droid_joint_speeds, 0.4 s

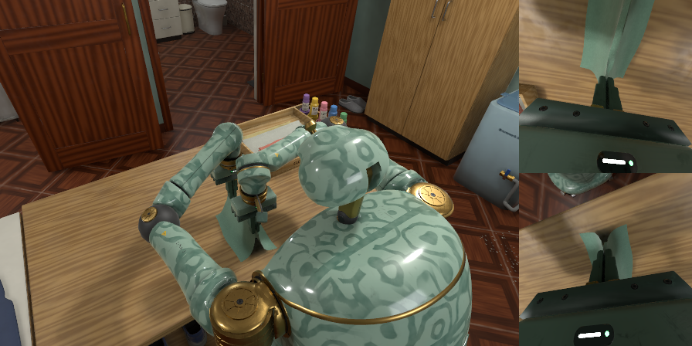R joints 115 4 -86 107 -118 113 72, 398 50 94, 0 -1 -100, 10 100 -1, 2. L joints 101 13 -70 86 136 -139 -61, 553 34 94, -1 0 -100, 9 100 0, 2. Torso joints 167. Base. Camera -111 364 795, 64 -42 -64, -54 -84 0

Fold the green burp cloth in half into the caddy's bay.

[0.21, 0.08, 0.10, -0.03, 0.17, 0.10, -0.32, 1.00, 0.30, 0.01, -0.11, -0.13, 0.26, 0.02, 0.13, 1.00, -0.001, 0.000, 0.000, 0.000]
